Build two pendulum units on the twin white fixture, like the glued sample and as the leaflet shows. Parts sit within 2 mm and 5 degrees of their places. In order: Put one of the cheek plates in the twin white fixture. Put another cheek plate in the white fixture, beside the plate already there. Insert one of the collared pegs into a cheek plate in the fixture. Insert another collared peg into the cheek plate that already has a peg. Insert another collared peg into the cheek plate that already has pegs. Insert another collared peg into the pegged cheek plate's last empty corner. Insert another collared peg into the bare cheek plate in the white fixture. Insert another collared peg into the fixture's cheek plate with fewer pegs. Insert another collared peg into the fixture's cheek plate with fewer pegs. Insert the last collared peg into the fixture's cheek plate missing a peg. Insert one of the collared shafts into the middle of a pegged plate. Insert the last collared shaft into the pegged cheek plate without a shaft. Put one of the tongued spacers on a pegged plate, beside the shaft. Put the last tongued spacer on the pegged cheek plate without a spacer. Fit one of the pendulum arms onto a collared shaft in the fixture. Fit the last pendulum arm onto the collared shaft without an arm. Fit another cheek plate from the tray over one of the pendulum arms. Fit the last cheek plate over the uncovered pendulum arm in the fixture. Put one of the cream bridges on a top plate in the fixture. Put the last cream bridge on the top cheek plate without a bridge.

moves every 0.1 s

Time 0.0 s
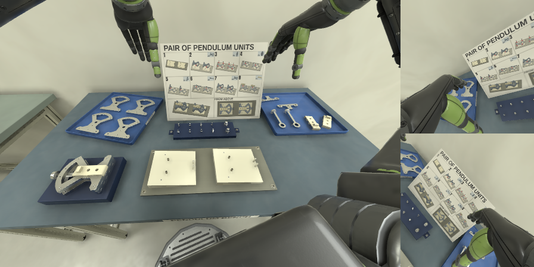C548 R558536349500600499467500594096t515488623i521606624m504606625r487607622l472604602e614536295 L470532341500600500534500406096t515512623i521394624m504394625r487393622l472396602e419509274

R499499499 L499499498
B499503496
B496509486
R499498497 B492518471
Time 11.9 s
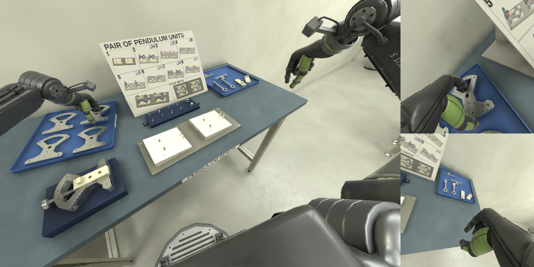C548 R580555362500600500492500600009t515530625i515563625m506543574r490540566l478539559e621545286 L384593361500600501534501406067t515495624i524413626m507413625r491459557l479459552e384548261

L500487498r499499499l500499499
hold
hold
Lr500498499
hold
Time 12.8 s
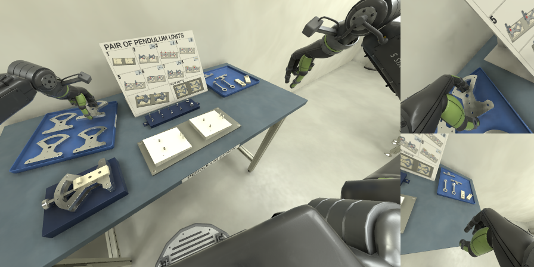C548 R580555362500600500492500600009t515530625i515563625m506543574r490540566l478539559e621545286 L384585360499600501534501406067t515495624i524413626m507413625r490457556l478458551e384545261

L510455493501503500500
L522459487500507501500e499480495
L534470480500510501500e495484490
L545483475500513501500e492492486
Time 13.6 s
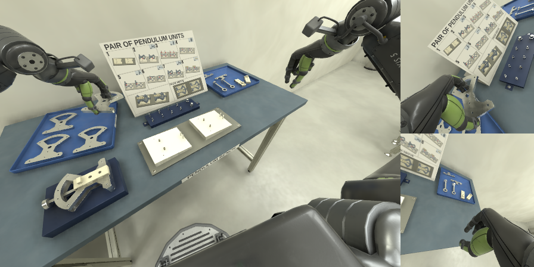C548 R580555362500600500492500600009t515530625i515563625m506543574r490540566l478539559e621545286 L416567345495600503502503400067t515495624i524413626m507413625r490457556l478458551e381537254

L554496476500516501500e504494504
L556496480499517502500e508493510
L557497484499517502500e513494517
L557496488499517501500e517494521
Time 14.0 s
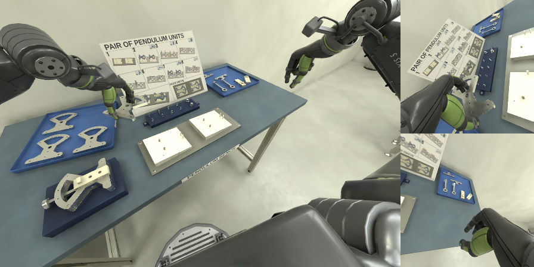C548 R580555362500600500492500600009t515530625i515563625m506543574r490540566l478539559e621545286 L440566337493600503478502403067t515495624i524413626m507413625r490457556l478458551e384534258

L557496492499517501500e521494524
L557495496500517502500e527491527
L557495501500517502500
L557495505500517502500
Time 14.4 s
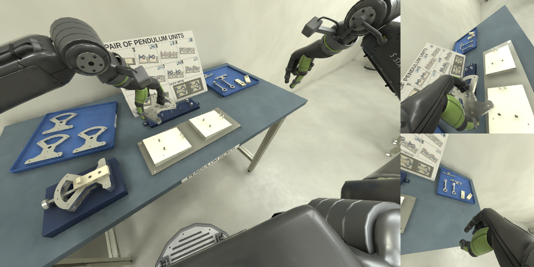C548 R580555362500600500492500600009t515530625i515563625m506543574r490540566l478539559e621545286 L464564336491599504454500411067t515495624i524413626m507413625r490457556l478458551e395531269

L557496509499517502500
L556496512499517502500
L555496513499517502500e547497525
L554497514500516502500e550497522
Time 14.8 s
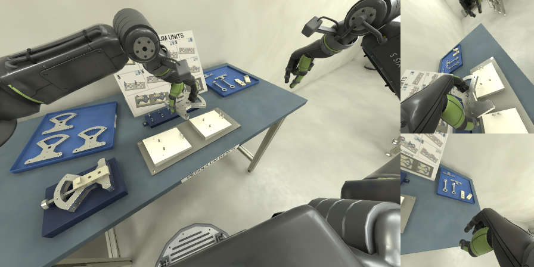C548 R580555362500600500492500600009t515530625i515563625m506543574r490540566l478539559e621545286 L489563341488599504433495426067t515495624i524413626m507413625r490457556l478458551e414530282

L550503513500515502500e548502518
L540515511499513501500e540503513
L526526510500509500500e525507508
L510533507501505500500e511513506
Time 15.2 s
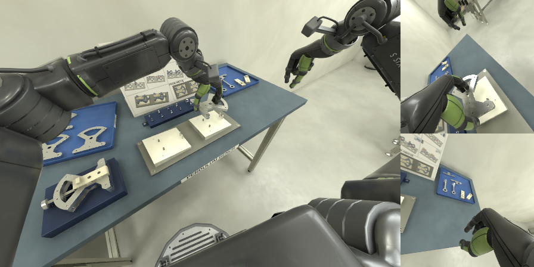C548 R580555362500600500492500600009t515530625i515563625m506543574r490540566l478539559e620545286 L506569347487599505420493440067t515495624i524413626m507413625r490457556l478458551e430531288

L500532503
L497523501
L498511499
L499504499
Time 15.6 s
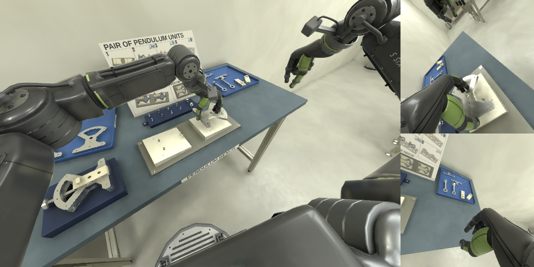C548 R580555362500600500492500600009t515530625i515563625m506543574r490540566l478539559e621545286 L507580348487599506419493442067t515495624i524413626m507413625r490457556l478458551e430536289

hold
hold
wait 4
L497502498
L495506497
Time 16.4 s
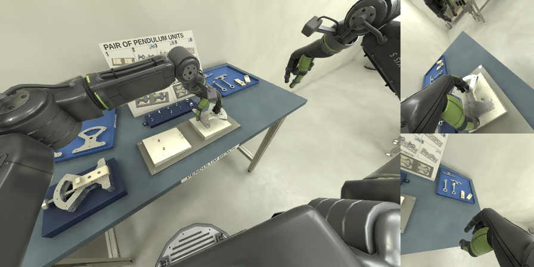C548 R580555362500600500492500600009t515530625i515563625m506543574r490540566l478539559e620545286 L506581348487599506419493442067t515495624i524413626m507413625r490457556l478458551e429537289

L495508497500501499500
L496507498
hold
hold
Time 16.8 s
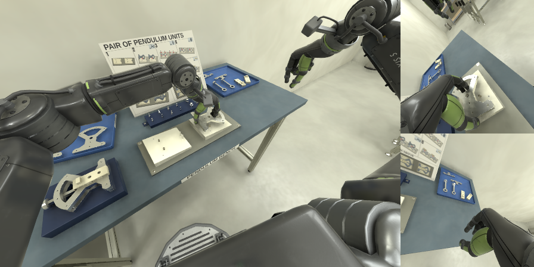C548 R580555362500600500492500600009t515530625i515563625m506543574r490540566l478539559e621545286 L505584348488599506419494442067t515495624i524413626m507413625r490457556l478458551e427539289

hold
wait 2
L499500499
L499501499
L499503498
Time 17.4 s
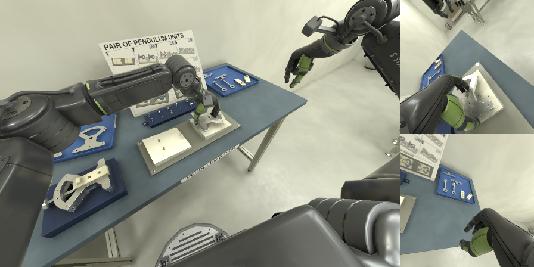C548 R580555362500600500492500600009t515530625i515563625m506543574r490540566l478539559e621545286 L505585348488599506419494442067t515495624i524413626m507413625r490457556l478458551e427539289

L499503498
L499503498
L499503498
L499502498
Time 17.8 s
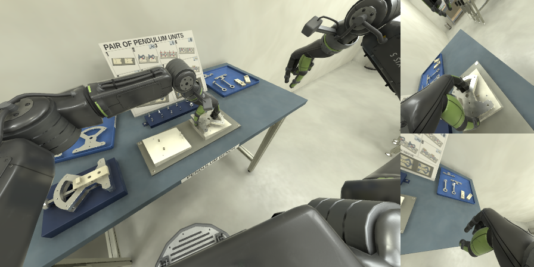C548 R580555362500600500492500600009t515530625i515563625m506543574r490540566l478539559e621545286 L505587347488599506419494442067t515495624i524413626m507413625r490457556l478458551e427540289

L500500498m498510499
L500499498
L500499498499500499500
L499499499497499498500
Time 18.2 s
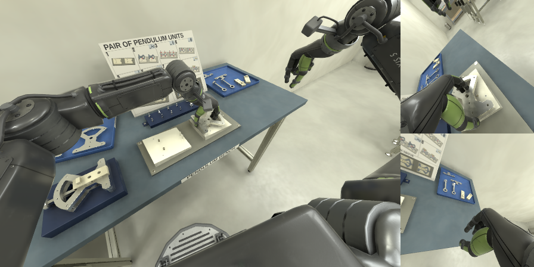C548 R580555362500600500492500600009t515530625i515563625m506543574r490540566l478539559e621545286 L505588347489599505419494442067t515495624i523413626m505413625r490457556l478458551e427541289

L499500500495499496500
L499501500495500496500
L498501500495500496500
L498502500496500497500
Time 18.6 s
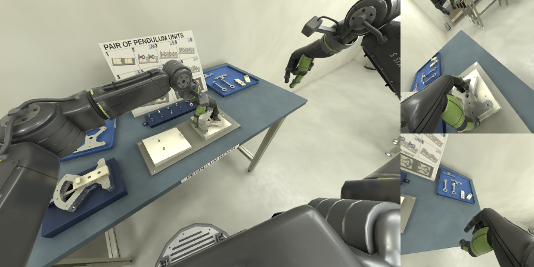C548 R580555362500600500492500600009t515530625i515563625m506543574r490540566l478539559e621545286 L505589347494600497419494442067t515495624i523413626m505413625r490457556l478458551e427544289

L498503500
L499502499
hold
L499499499
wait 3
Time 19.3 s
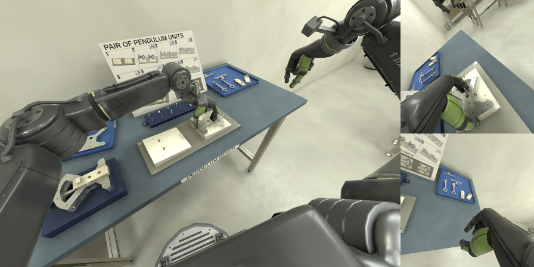C548 R580555362500600500492500600009t515530625i515563625m506543574r490540566l478539559e621545286 L505590347495600496419494442068t515496624i523413625m506413625r490457556l478458551e427545290

L499499499t500486500i500507500m500507499
Lt500495500i500502500m500502500
Lt500501500i500499500m500499500
Lt500503500i500497500m500497500
Lt500505500i500495500m500495500
Lt500505500i500494500m500493500r500502504l501502502
Lt500502500m500495500r500501504l500501502
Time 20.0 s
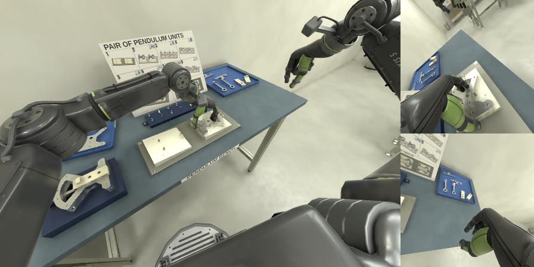C548 R580555362500600500492500600009t515530625i515563625m506543574r490540566l478539559e621545286 L504590348495600496419494442080t515501624i523407626m506406626r490458558l479459552e427545290

L500499498m500498500r500502507l500502505
Ll500501504
Lr500500503
Lm501500500r500500502l500500502
Lr500500502
Ll500500502
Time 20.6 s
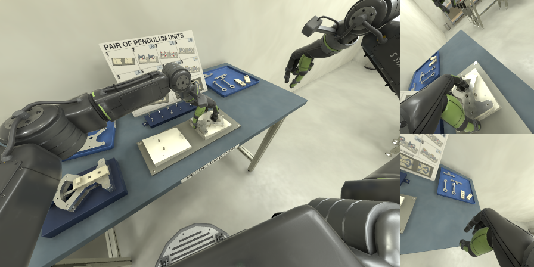C548 R580555362500600500492500600009t515530625i515563625m506543574r490540566l478539559e621545286 L505590347495600496419494442080t515501624i523406626m506405625r490460565l478461558e427545290

L499498499r500500501
L500491499l501500501
L499483499500499500500
L493477499500498500500e498485498
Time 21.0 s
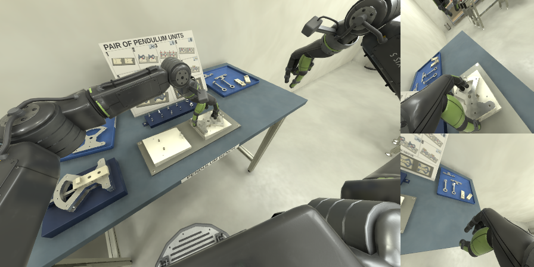C548 R580555362500600500492500600009t515530625i515563625m506543574r490540566l478539559e621545286 L504586347495600496419494442080t515501624i523406626m507405625r490460566l479461559e427544290

L483476500500496500500
L466483500501492500500
L452493499501488500500
L443499499501486500500
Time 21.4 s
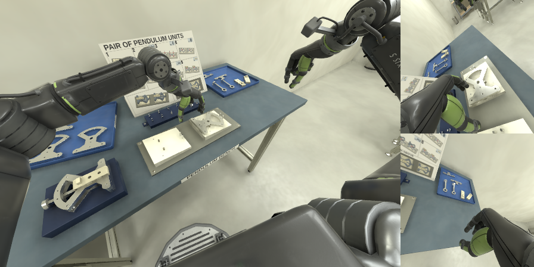C548 R580555362500600500492500600009t515530625i515563625m506543574r490540566l478539559e621545286 L488580348495600497428494431080t515501624i523406626m507405625r490460566l479461559e417540286

L440500499501485500500e459497479
L440500499501485500500e462495477
L441499500501485500500
L440499499501485500500
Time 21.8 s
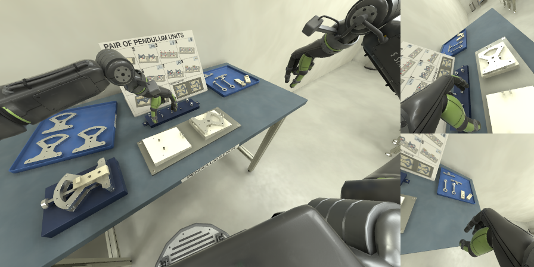C548 R580554362500600500492500600009t515530625i515563625m506543574r490540566l478539559e621545286 L463580348496600498445496416080t515501624i523406626m507405625r490460566l479461559e400538276

L439499499501485500500
L439500499501485500500
L440500499501485500500e476500475
L440500499501485500500e479499476
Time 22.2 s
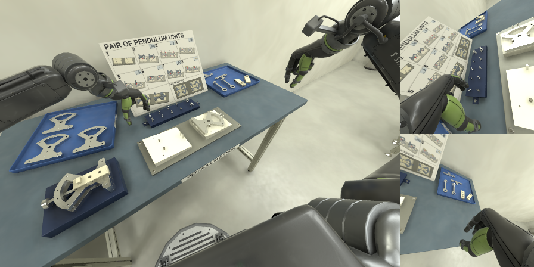C548 R580555362500600500492500600009t515530625i515563625m506543574r490540566l478539559e621545286 L437581348497600499466498406080t515501624i523406626m507405625r490460566l479461559e388540264

L440499500501485500500e482501478
L440500500501485500500e484504479
L440500499501485500500e486503480
L439499499501485500500e488502481
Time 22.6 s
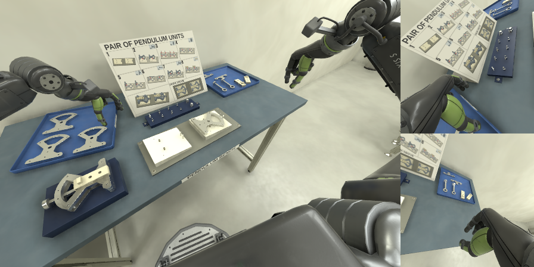C548 R580555362500600500492500600009t515530625i515563625m506543574r490540566l478539559e621545286 L411582348498600499488499401080t515501624i523406626m507405625r490460566l479461559e380541255

L439499499501485500500e491502486
L439499499501485500500e493502489
L440500499501485500500e494502490
L440500499501485500500e496502492
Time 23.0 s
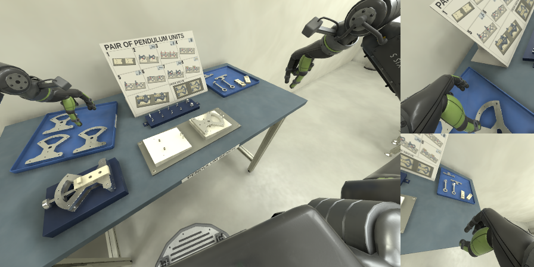C548 R580555362500600500492500600009t515530625i515563625m506543574r490540566l478539559e621546286 L385582348499600500511500401080t515501624i523406626m507405625r490460566l479461559e377542249

L440500499501485499500e498501497
L441500500501485499500e501500501
L443500500501486500500
L452504499501488501500
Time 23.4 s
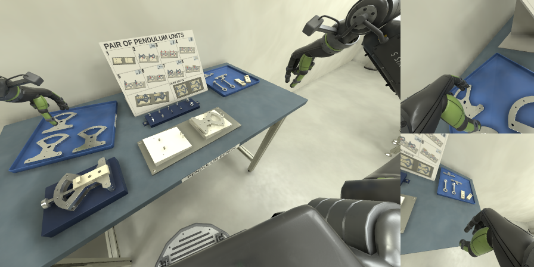C548 R580554362500600500492500600009t515530625i515563625m506543574r490540566l478539559e621545287 L360581348500600501532501405080t515501624i523406626m507405625r490460566l479461559e377542249

L463508499501490500500
L478510499500494500500
L490510500
L498506500501499501500
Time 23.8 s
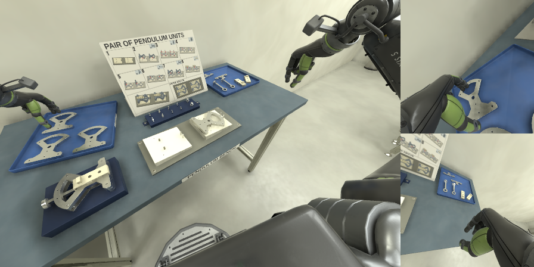C548 R580554362500600500492500600009t515530625i515563625m506543574r490540566l478539559e621545287 L352586348500600501538501408080t515501624i523406626m507405625r490460566l479461559e378544251

hold
hold
hold
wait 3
L499503500
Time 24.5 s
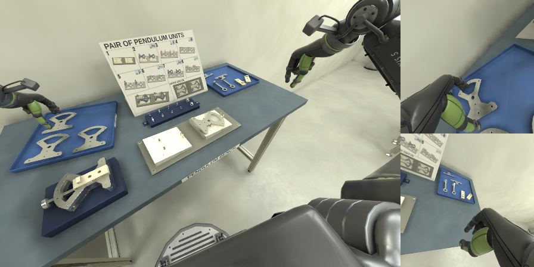C548 R580554362500600500492500600009t515530625i515563625m506543574r490540566l478539559e621545287 L352586348499600502539502408080t515501624i523406626m507405625r490460566l479461559e378544251

L499508500
L499515500
L500518500
L500515499
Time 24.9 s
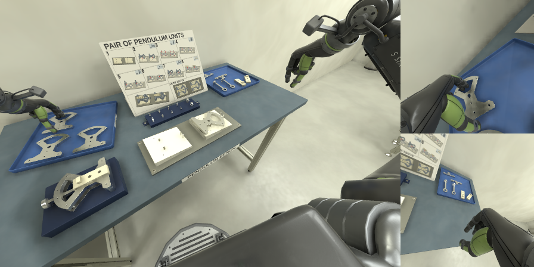C548 R580554362500600500492500600009t515530625i515563625m506543574r490540566l478539559e621545287 L351593349500600501539501408080t515501624i523406626m507405625r490460566l479461559e378547251

L500509499
L499504499
hold
L500499499
hold
Lt500495500i500504500m500505500
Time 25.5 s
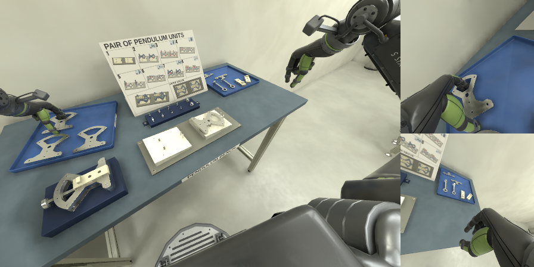C548 R580554362500600500492500600009t515530625i515563625m506543574r490540566l478539559e621545287 L351595349500600502539502408081t515501624i523406626m507405625r490460566l479461559e378548251

hold
Lt500495500i500504500m500505500
Lt500495500i500504500m500505500
Lt500495500i500504500m499500500
Lt500495500i500504500m500499500
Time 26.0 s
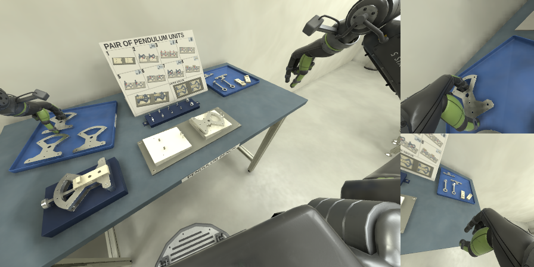C548 R580554362500600500492500600009t515530625i515563625m506543574r490540566l478539559e621545287 L351595348500600501539501408070t515496624i523411625m506410626r490460566l479461559e378548251

Li500501500m500502499
Lt500489500i500504500m500506499r500500498l500500499
L500499499500501500500t501482500i500508500m500509499r500500497l500500497
Lt501481499i500509500
L500499500500500500500t500481499i500510500m500509499r500500497l501500498
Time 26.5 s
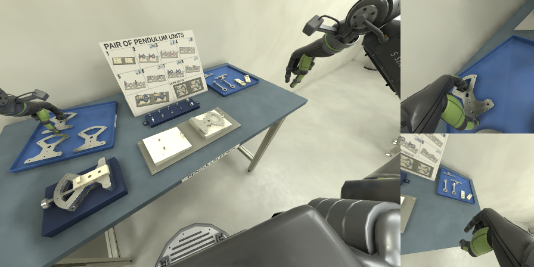C548 R580554362500600500492500600009t515530625i515563625m506543574r490540566l478539559e621545287 L351595348500600501538501408067t516494624i524412625m507412625r490460563l479460556e378548251

Lr500500497l501499498
Ll501499498
L500499499t501481499i499509500r500500497l500500498
Ll500500498
L500498499m499509499r500499497l500500498
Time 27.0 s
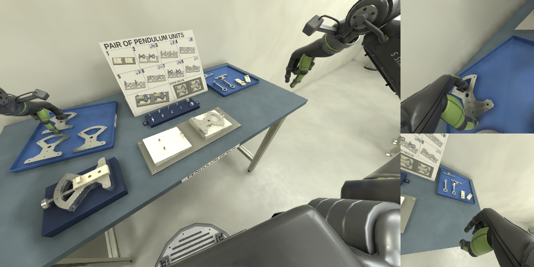C548 R580554362500600500492500600009t515530625i515563625m506543574r490540566l478539559e621545287 L351595349500600501539501408067t515494624i523412625m507412625r490460559l479460553e378548251

L500493499
L500486499
L500483499r499499499l500499499
L500485499
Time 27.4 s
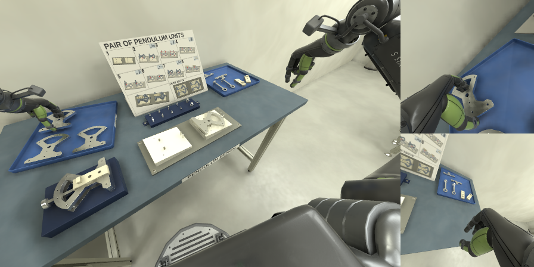C548 R580554362500600500492500600009t515530625i515563625m506543574r490540566l478539559e621545286 L351591348500600501539501408067t515494624i523412625m506412625r490459557l479459552e378547251

L500491499
L500496499r500499499l500499499
hold
hold
L500491499
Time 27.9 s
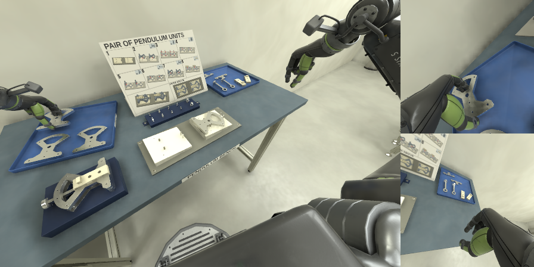C548 R580554362500600500492500600009t515530625i515563625m506543574r490540566l478539559e621545286 L351589348500600501539501408067t515494624i523412625m506412625r490457556l478458551e378546252

L501484498
L509480496500503500500e499489494
L518481494500506501500
L532486491501511501500
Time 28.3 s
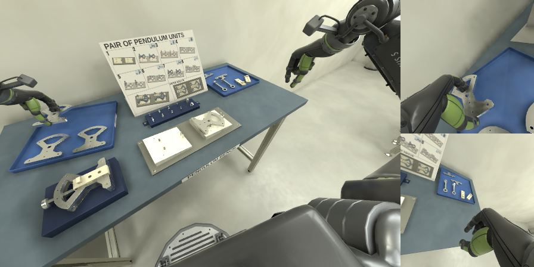C548 R580554362500600500492500600009t515530625i515563625m506543574r490540566l478539559e621545286 L355582347499600501534501406067t515494624i523412625m506412625r490457556l478458551e378542249

L543493487501515501500
L550496485500517502500
L552497485500518502500
L554496485500519501500e495499487
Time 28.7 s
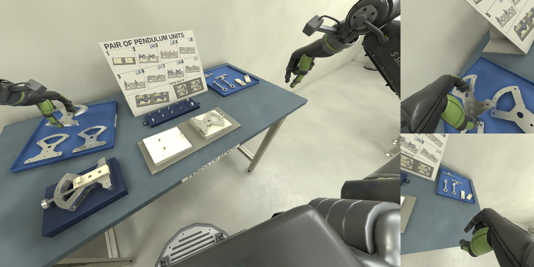C548 R580554362500600500492500600009t515530625i515563625m506543574r490540566l478539559e621545287 L375581342496600502511503401067t515494624i523412625m506412625r490457556l478458551e374543242

L554497485500519501500e497497492
L554496485500518502500e499497497
L553497484499518502500e500499499
L553496484499519501500e501498502
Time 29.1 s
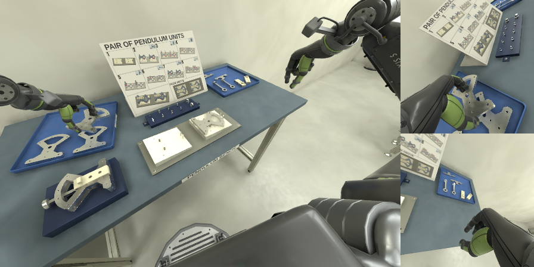C548 R580555362500600500492500600009t515530625i515563625m506543574r490540566l478539559e621545286 L398580336494600503484502401067t515494624i523412625m506412625r490457556l478458551e373542239

L554497485499519501500e502498505
L554496485500518502500e504498510
L553497485499518502500e505497512
L553497485499518502500e507495515
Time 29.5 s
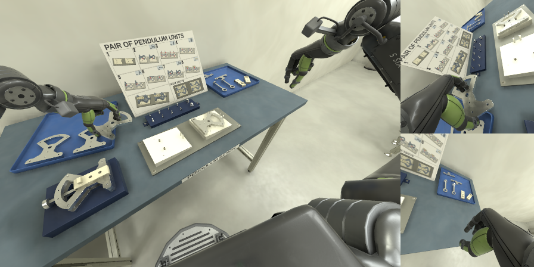C548 R580555362500600500492500600009t515530625i515563625m506543574r490540566l478539559e621545286 L422580330492600504457500410067t515494624i523412625m506412625r490457556l478458551e374541243

L553496485499518502500e509494518
L553496484499518501500e511494520
L552496485499518501500
L552497485499518502500
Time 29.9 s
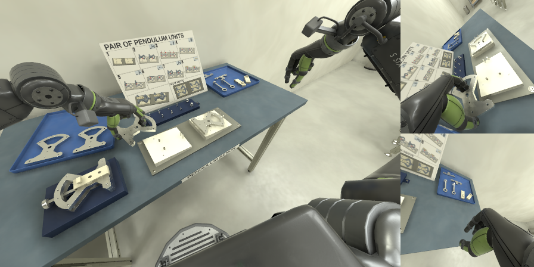C548 R580555362500600500492500600009t515530625i515563625m506543574r490540566l478539559e621545286 L445578324490599505434497425067t515494624i523412625m506412625r490457556l478458551e379538252

L549497485499517502500
L541502487499514501500
L531506490499511501500
L517509494499507501500
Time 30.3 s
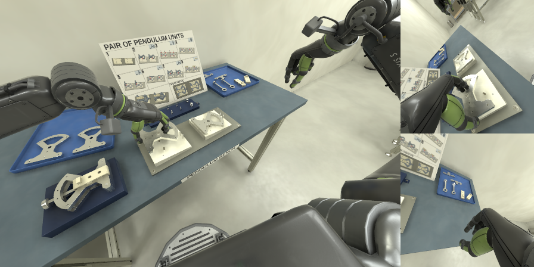C548 R580555362500600500492500600009t515530625i515563625m506543574r490540566l478539559e621545286 L463580319488599505420494440067t515494624i523412625m506412625r490457556l478458551e385538261

L506509498500503500500e503501504
L500506499
hold
hold
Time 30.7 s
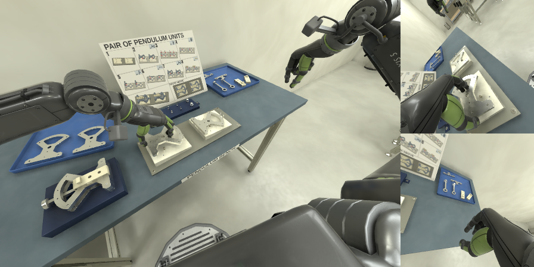C548 R580555362500600500492500600009t515530625i515563625m506543574r490540566l478539559e621545287 L464583319488599506418493443067t515494624i523412625m506412625r490457556l478458551e386538262

L500498499
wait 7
L499499499
L499501499
L499503499
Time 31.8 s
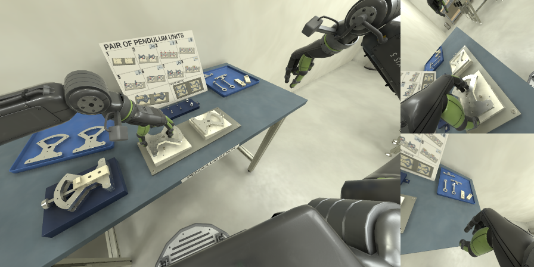C548 R580555362500600500492500600009t515530625i515563625m506543574r490540566l478539559e621545286 L464583319488599506418493443067t515494624i523412625m506412625r490457556l478458551e386538262

L499503499
L499503499
L499503498
L499503498
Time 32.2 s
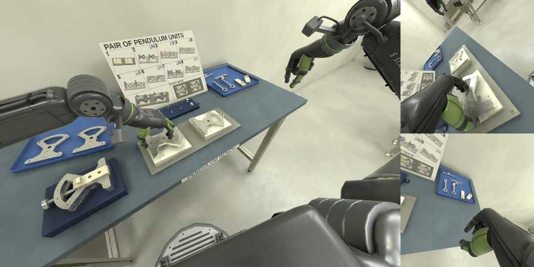C548 R580555362500600500492500600009t515530625i515563625m506543574r490540566l478539559e621545286 L464585319488599506418493443067t515494624i523412625m506412625r490457556l478458551e386540262

L499503499
L499503499
L499504499
L500503498
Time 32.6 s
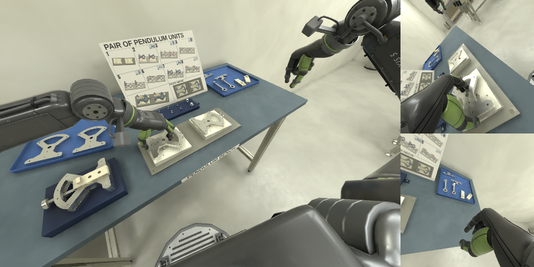C548 R580555362500600500492500600009t515530625i515563625m506543574r490540566l478539559e621545286 L464587319488599505418493443067t515494624i523412625m506412625r490457556l478458551e386541262

hold
L500499497
L500499498499500499500
L499499499497500498500
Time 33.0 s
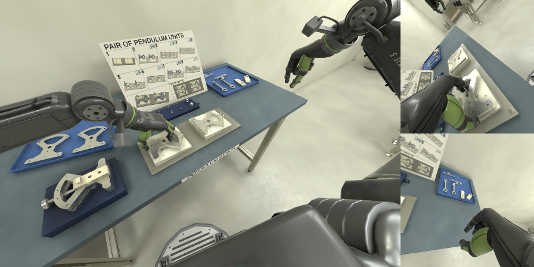C548 R580555362500600500492500600009t515530625i515563625m506543574r490540566l478539559e621545286 L464588319489599504418493443067t515494624i523412625m506412625r490457556l478458551e386541262

L499500500495500496500
L498501500495499496500
L498502500495499496500
L498502500496500497500
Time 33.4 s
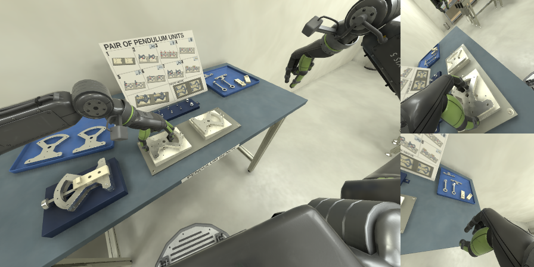C548 R580555362500600500492500600009t515530625i515563625m506543574r490540566l478539559e621545286 L464589319494600497418493442067t515494624i523412625m506412625r490457556l478458551e385543263

L499503500
L499503499
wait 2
Lt500491500i500505500m500505500
Lt500501500i500501500m500501500
Lt500502500i500498500m500498500
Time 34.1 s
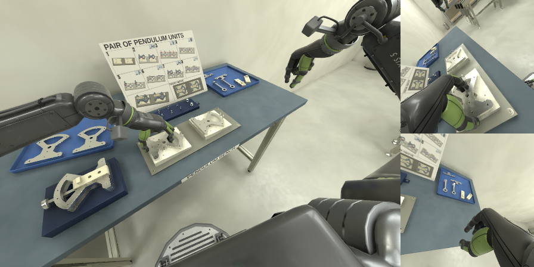C548 R580555362500600500492500600009t515530625i515563625m506543574r490540566l478539559e621545286 L464590319495600496418493443069t515496624i523412625m506411625r490457556l478458551e385544263

Lt500504500i500496500m500496500
Lt500505500i500494500m500494500r500501502l500501501
Lm500495500r500503503l501503503
Lm500496500r500502506l500501504
